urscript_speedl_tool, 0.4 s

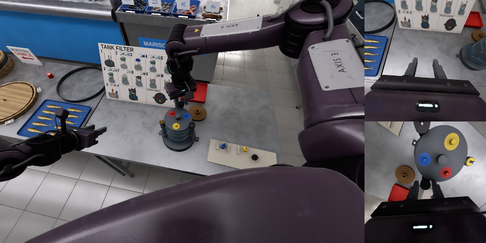R -3 525 415, 0 100 0, -91 0 -41, 33. L -334 527 289, 14 70 70, 98 0 -19, 40. Base. Head -17 58. Camera 714, 0 85 52, 100 0 0

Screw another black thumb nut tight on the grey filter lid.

speedl(in_tool([-0.001, 0.002, 0.001, 0.00, 0.00, -1.97]), a=5) # right
rq_move(179) # right
speedl(in_tool([0.000, 0.000, 0.000, 0.00, 0.00, 0.00]), a=5) # left
rq_move(162) # left
set_base([0.000, 0.000, 0.000])
set_head([0.00, 0.00])
